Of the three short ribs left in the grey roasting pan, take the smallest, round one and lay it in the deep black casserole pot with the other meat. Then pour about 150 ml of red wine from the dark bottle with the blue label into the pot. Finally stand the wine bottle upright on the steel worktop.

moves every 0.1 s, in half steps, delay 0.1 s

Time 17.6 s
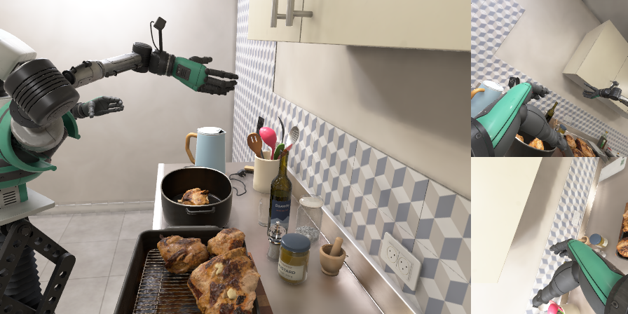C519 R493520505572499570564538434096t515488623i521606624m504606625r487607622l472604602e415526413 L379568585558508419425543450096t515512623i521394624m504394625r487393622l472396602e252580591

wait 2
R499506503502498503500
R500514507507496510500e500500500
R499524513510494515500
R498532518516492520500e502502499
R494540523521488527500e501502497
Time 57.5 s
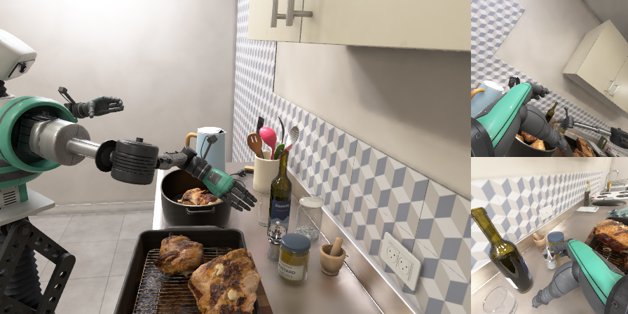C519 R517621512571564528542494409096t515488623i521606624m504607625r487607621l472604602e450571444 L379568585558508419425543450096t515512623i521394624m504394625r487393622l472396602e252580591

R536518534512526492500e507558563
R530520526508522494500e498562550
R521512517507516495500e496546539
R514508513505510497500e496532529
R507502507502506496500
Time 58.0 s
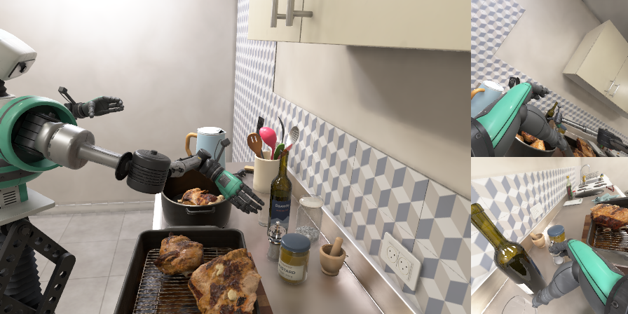C519 R524625518578559520525499403096t515488623i521606624m504607625r487607621l472604602e451583457 L379568585558508419425543450096t515512623i521394624m504394625r487393622l472396602e252579590

hold
hold
hold
R511506502
R525516505
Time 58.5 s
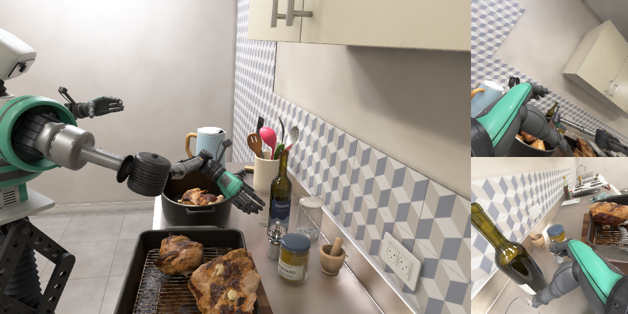C519 R525625518579558519524499403096t515488623i521606624m504607625r487607621l472604602e450584459 L379568585558508419425543450096t515512623i521394624m504394625r487393622l472396602e252579590

R536524507
R542526505
R543526506
R545522508
R540518509
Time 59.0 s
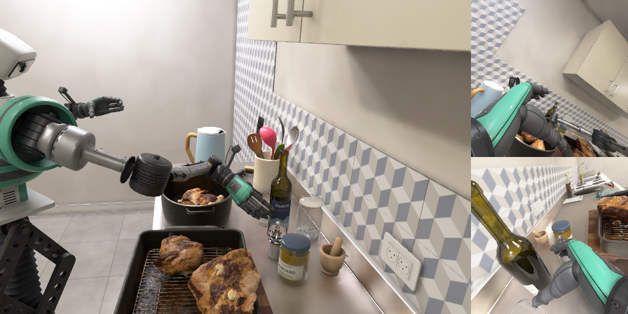C519 R536632520579558519524499403096t515488623i521606624m504607625r487607621l472604602e450588467 L379568585558508419425543450096t515512623i521394624m504394625r487393622l472396602e252579590

R535514508
R532510507
R533508506
R530508508
R523506506
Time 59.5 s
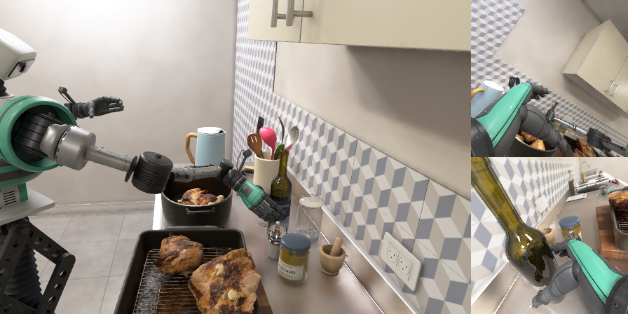C519 R545635522579558519524499403096t515488623i521606624m504607625r487607621l472604602e448589476 L379568585558508419425543450096t515512623i521394624m504394625r487393622l472396602e252579590

R512502504
hold
hold
hold
Rt500505501i500495501m500494500r500493500l500499501
Rt500510501i500489501m500489500r500488500l501495504
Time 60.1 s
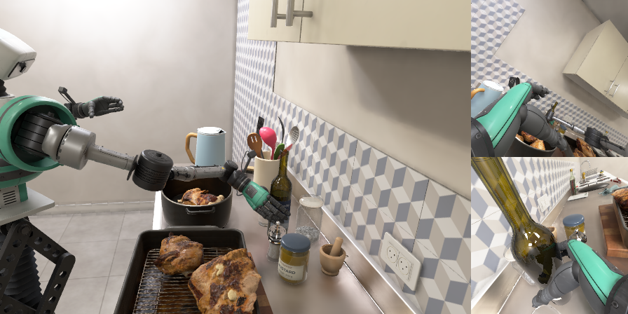C519 R547636523579558519524499403096t515489623i521604625m504605625r487605621l472604602e448589479 L379568585558508419425543450096t515512623i521394624m504394625r487393622l472396602e252579590

Rt500512501m500488500r500487500l501494504
Rt499513500i500489500m500488500r500487500l500493503
Rt499513500i500488500m500488500r500487500l500492504
Rt500513500i500488500m500488500r500487500l500494503
Rt500501500i500489500m500488500l500491503
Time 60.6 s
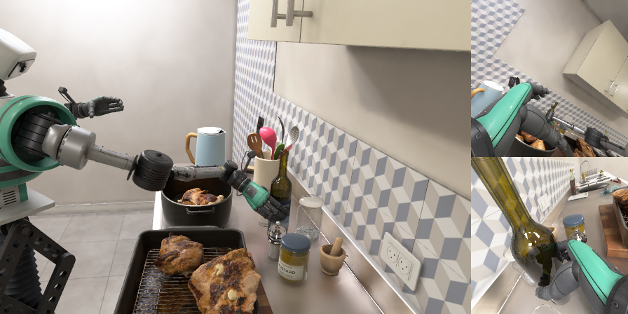C519 R547636523579558519524499403068t515504624i521586625m504588625r487586621l472594607e448589479 L379568585558508419425543450096t515512623i521394624m504394625r487393622l472396602e252579590

Rt500509500i500499500m500499500r500499500l500491502
Rt501526499i500495500m500499500r501499500l500494500
Rt502540495i500489499m500497499r501497500
Rt502540493i500484498m500492498
Ri500482498m500489498r500495500l500501499
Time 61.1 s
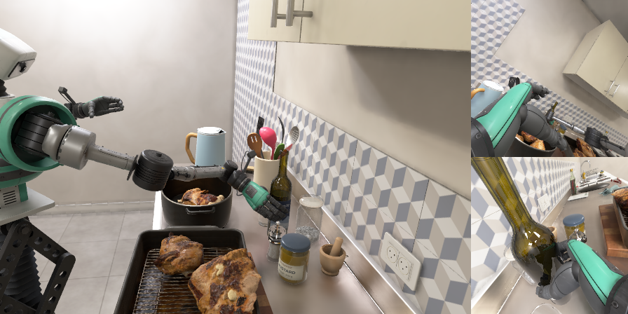C519 R547636523579558519524499403065t516507625i521585625m504587626r488586622l473583609e448589479 L379568585558508419425543450096t515512623i521394624m504394625r487393622l472396602e252579590

R501498497t501537493
hold
hold
hold
R499486498
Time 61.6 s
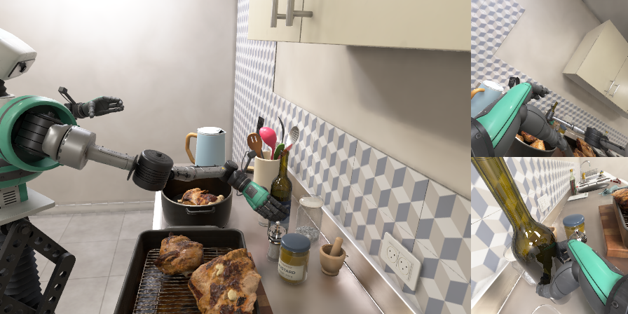C519 R547636523579558519524499403064t516507625i521585625m504587625r487586622l473584609e448589479 L379568585558508419425543450096t515512623i521394624m504394625r487393622l472396602e252579590

R499474498
R497462499502500499500
R496454501
R490442500
R487434499t506536493i499482498
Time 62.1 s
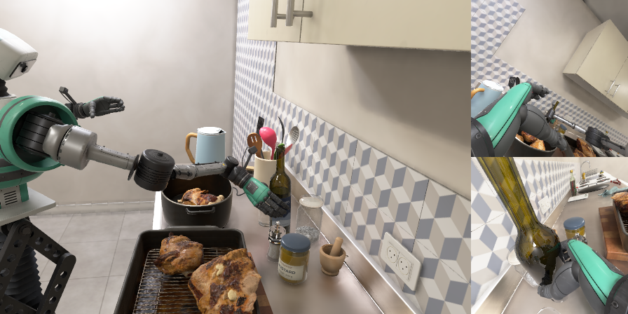C519 R547630523579558519524500403064t512507624i521585625m503588625r487587622l473584609e450587475 L379568585558508419425543450096t515512623i521394624m504394625r487393622l472396602e252579590

R486428497e512472472
R488426496e512470475
R488428496e508474477
R489436498
R492450498
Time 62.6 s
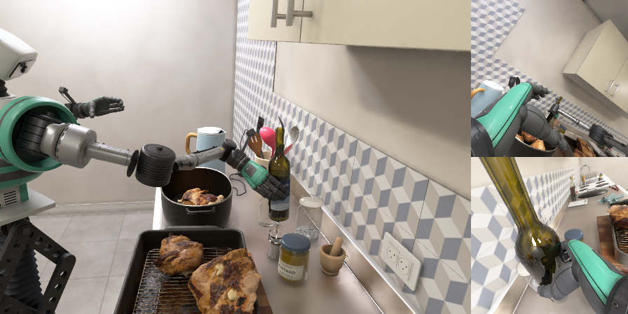C519 R545612522579558519524500403064t513507624i520586625m503588625r487587622l473584609e452581469 L379568585558508419425543450096t515512623i521394624m504394625r487393622l472396602e252580591

R493464500
R494478499
hold
hold
hold
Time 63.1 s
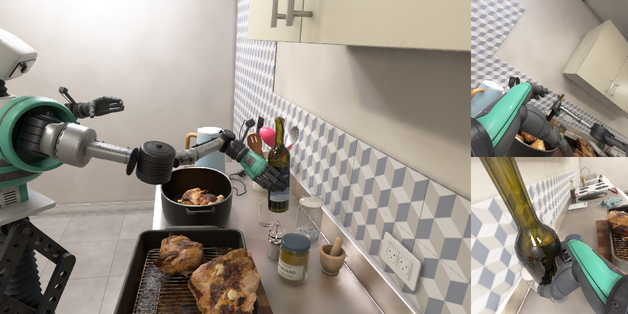C519 R544608522579558519524500403064t513507624i520586625m503588625r487587622l473584609e452580468 L379568585558508419425543450096t515512623i521394624m504394625r487393622l472396602e252580591

R494492499
R493492500500498500500t506536493
R489492498497494499500
R484492499494490499500
R478492496492484498500
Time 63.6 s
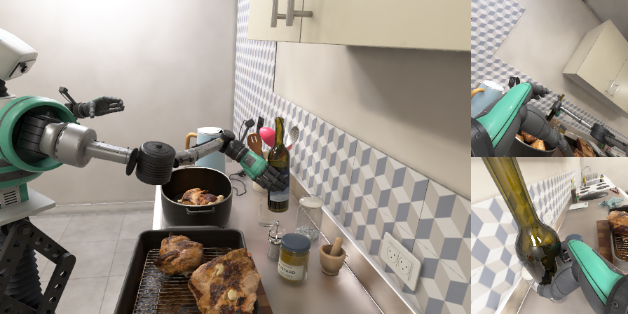C519 R543608522578558521527498404064t515508624i520586625m503588625r487586622l473584609e452580466 L379568585558508419425543450096t515512623i521394624m504394625r487393622l472396602e252580591

R472492495491478497500
R467490494489474498500
R461490493484470499500
R459490494483468497500
R457492494483466497500
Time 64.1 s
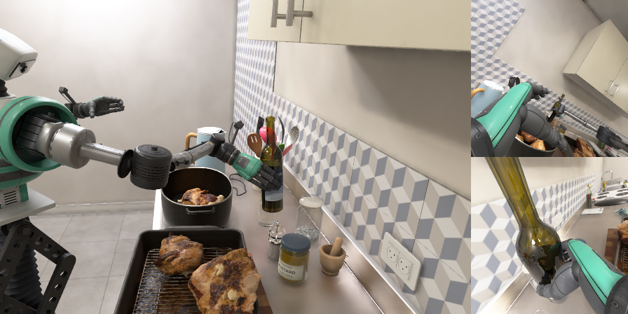C519 R536608521574560531547488413064t515507624i520586625m503588625r487586622l473584609e451577451 L379568585558508419425543450096t515512623i521394624m504394625r487393622l472396602e252580591

R458490495483466497500
R458492495482466498500
R459490494483466497500
R459490494483466497500t503536493
R459490494483466497500
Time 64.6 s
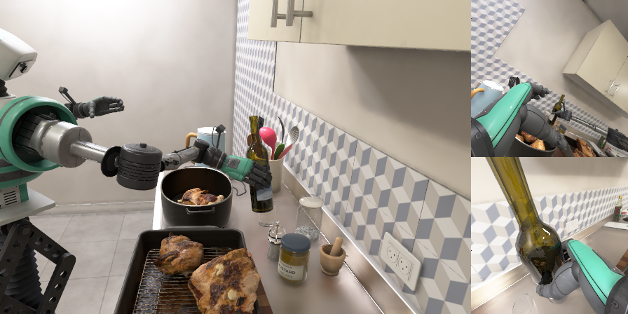C519 R526608521564563543570474434064t516507624i520586625m503587625r487586622l473584609e448570437 L379568585558508419425543450096t515512623i521394624m504394625r487393622l472396602e252580591

R458490495484466499500
R459490494484466499500
R459490494483466497500
R459492494482466498500
R458490495482466498500t502536493m502489498
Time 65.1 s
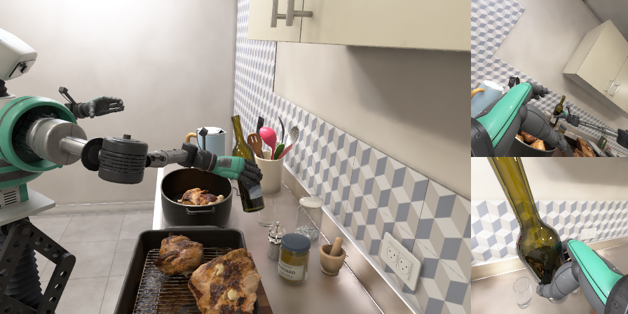C519 R515607520551569551586464463064t515507624i520585625m503587625r487586622l473584609e442562426 L379568585558508419425543450096t515512623i521394624m504394625r487393622l472396602e252580591

R461490496482468495500
R462494497480470492500
R466500499476474490500
R471504501473478485500
R477508502472484481500
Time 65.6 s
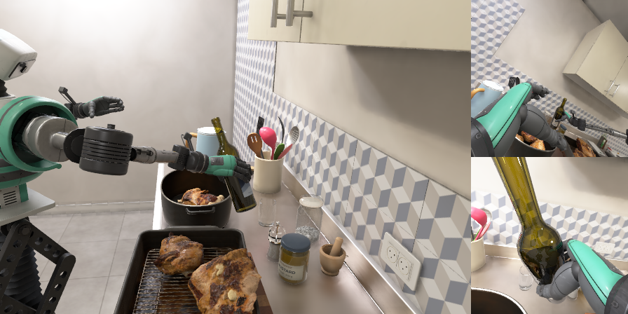C519 R505609520543577548588453497064t515507624i520585625m504587625r487585622l473584609e438556421 L379568585558508419425543450096t515512623i521394624m504394625r487393622l472396602e252580591

R482512503472490478500
R486518505473496475500
R489518505472498473500
R491518504473500475500t500537493r501495499
R491514504476500475500
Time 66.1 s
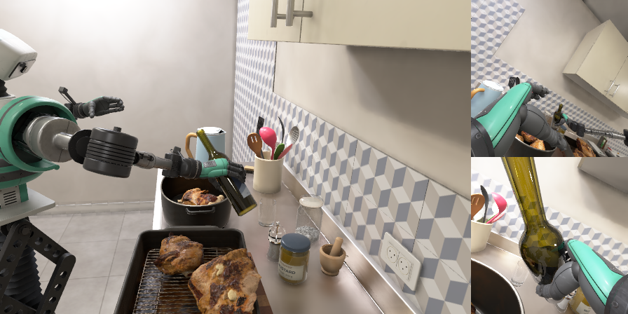C519 R503614520556576533577438514064t516507624i520585625m504587625r487584622l473584609e441560425 L379568585558508419425543450096t515512623i521394624m504394625r487393622l472396602e252580591

R492512503477500477500
R494508502480500478500
R493508500481500479500
R493508500480500482500
R496506501481500484500
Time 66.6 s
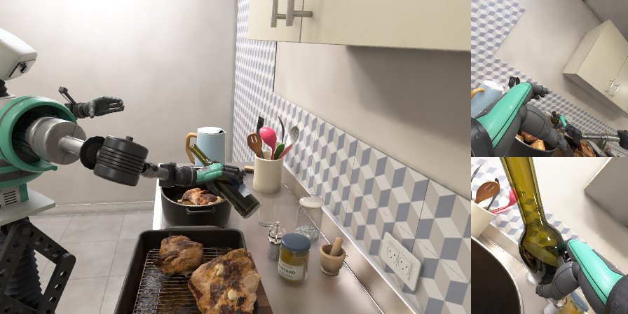C519 R503618520571568517563427528064t516506624i520585625m505586625r487584621l473584609e444566429 L379568585558508419425543450096t515512623i521394624m504394625r487393622l472396602e252580591

R494504502484500484500
R494502502488500486500
R496498501492500491500t498538493i500483499m500491499r501495500
hold
hold
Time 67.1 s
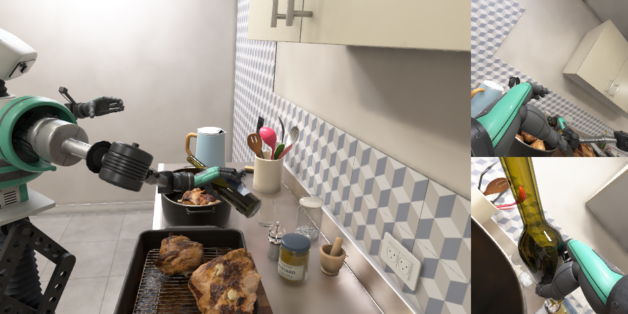C519 R503620521577563511556425535064t517506624i521585625m505586625r488584621l473584609e445569431 L379568585558508419425543450096t515512623i521394624m504394625r487393622l472396602e252580591

R494494499
hold
hold
Rt497538493
R496492501499500498500
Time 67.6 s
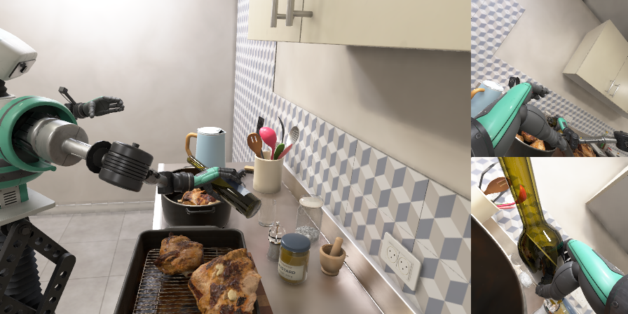C519 R503620521577563511556425535064t517506624i521584626m505586625r488583622l473584609e445569431 L379568585558508419425543450096t515512623i521394624m504394625r487393622l472396602e252580591

R494492499
hold
hold
hold
R497494499498500497500
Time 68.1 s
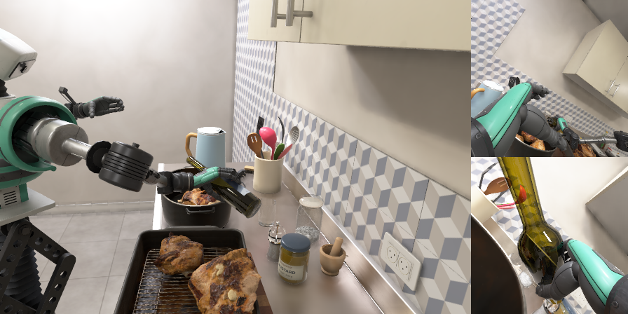C519 R503620520577562511556425535064t516506624i521584626m505586625r488583622l473584609e445569431 L379568585558508419425543450096t515512623i521394624m504394625r487393622l472396602e252580591

R498496501494500495500
R498498501492498491500
R498498501492498491500
R498496501493500493500t496538493
R498494501494502495500
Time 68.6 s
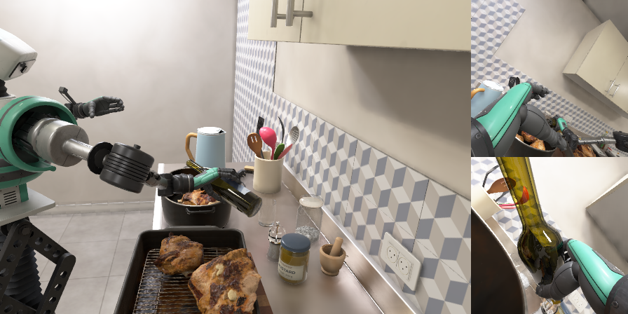C519 R503621521581559508551424539064t516506624i521584626m505586625r488583622l473584609e445570432 L379568585558508419425543450096t515512623i521394624m504394625r487393622l472396602e252580591

R497494499497500495500
R497494499
Rt503541492i500481497m500488498r500495500l500497500
hold
hold
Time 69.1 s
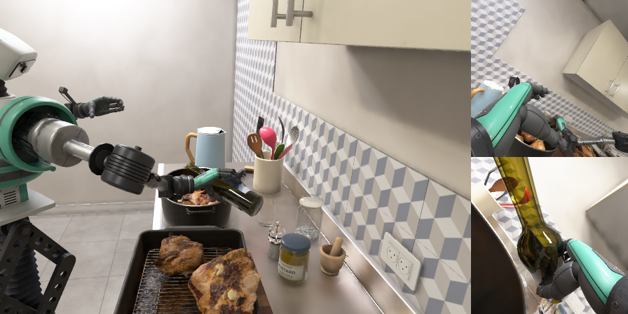C519 R504621521582557507550423541064t517505625i521583625m505585625r488583622l473582609e445571432 L379568585558508419425543450096t515512623i521394624m504394625r487393622l472396602e252580591

hold
hold
Ri499482498r500495499
hold
hold
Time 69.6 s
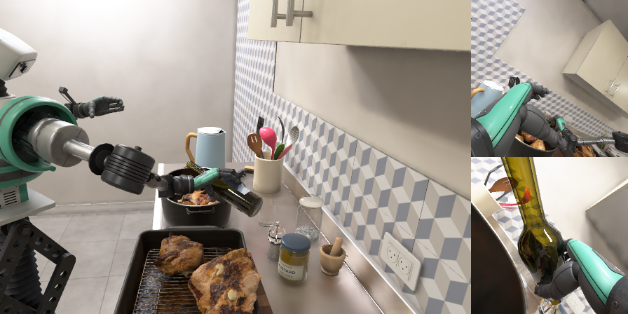C519 R504621521582557507550423541064t519505625i521583625m505585625r487582622l473581609e445571432 L379568585558508419425543450096t515512623i521394624m504394625r487393622l472396602e252580591

R496492498498500497500
R496492498495500496500
R497492499494500495500
R497490499494500495500
R499488498494500495500
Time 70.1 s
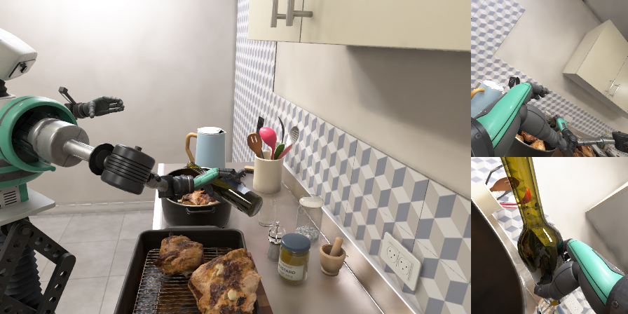C519 R504620521583555505548423543064t519505625i521583625m504585625r487581621l473581609e445571432 L379568585558508419425543450096t515512623i521394624m504394625r487393622l472396602e252580591

R498488497494500495500
R496486498495500493500
R496486501497500495500
R497486499497500495500
R497488499
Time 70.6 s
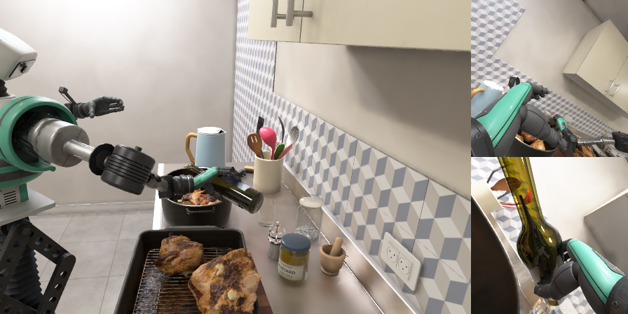C519 R504619520586551503544423546064t519505625i521583625m504585625r487581621l473581609e445571432 L379568585558508419425543450096t515512623i521394624m504394625r487393622l472396602e252580591

hold
hold
hold
hold
hold
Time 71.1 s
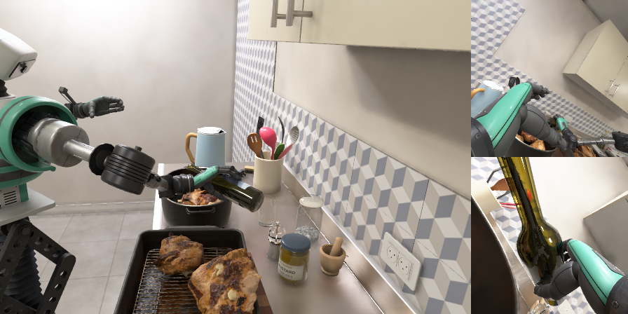C519 R504618520586550503544423547064t519505625i521583625m504585625r487581621l473581609e445571432 L379568585558508419425543450096t515512623i521394624m504394625r487393622l472396602e252580591

hold
hold
hold
hold
hold
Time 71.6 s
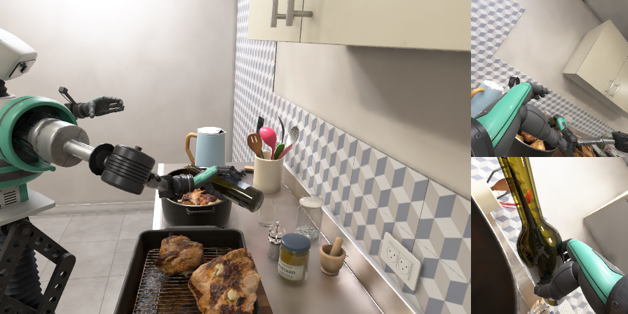C519 R504618520586550503544423547064t519505625i521583625m504585625r487581621l473581609e445571432 L379568585558508419425543450096t515512623i521394624m504394625r487393622l472396602e252580591

hold
hold
hold
hold
hold
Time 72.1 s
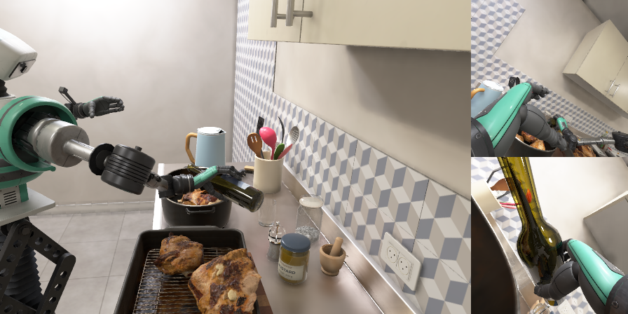C519 R504618520586550503544423547064t519505625i521583625m504585625r487581621l473581609e445571432 L379568585558508419425543450096t515512623i521394624m504394625r487393622l472396602e252580591

hold
hold
hold
hold
hold
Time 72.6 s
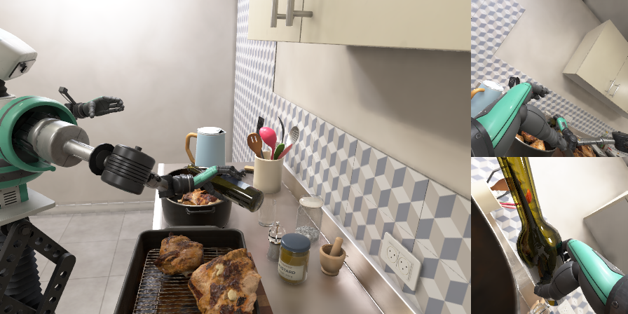C519 R504618520586550503544423547064t519505625i521583625m504585625r487581621l473581609e445571432 L379568585558508419425543450096t515512623i521394624m504394625r487393622l472396602e252580591

R497490499497500499500
R497486499496500498500
hold
R494492499
hold
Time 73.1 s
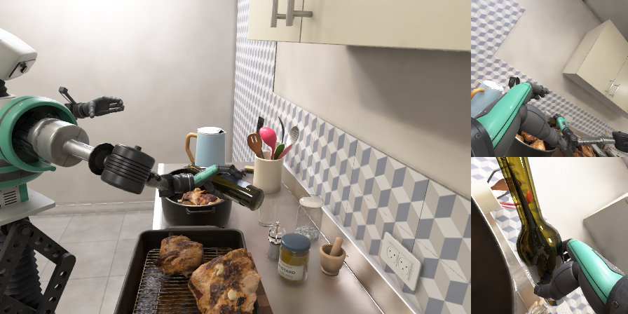C519 R504617520587550502543423548064t519505625i521583625m504585625r487581621l473581609e445571432 L379568585558508419425543450096t515512623i521394624m504394625r487393622l472396602e252580591

hold
hold
hold
hold
hold
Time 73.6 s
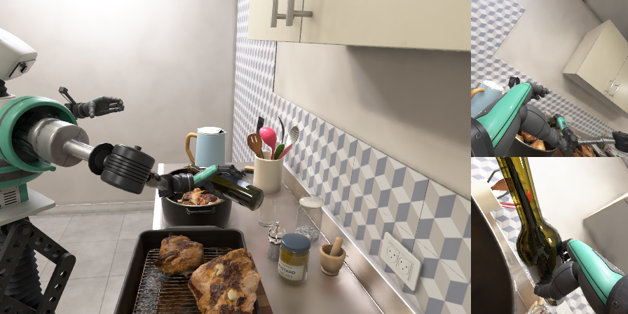C519 R504617520587550502543423548064t519505625i521583625m504585625r487581621l473581609e445571432 L379568585558508419425543450096t515512623i521394624m504394625r487393622l472396602e252580591

hold
hold
hold
hold
hold
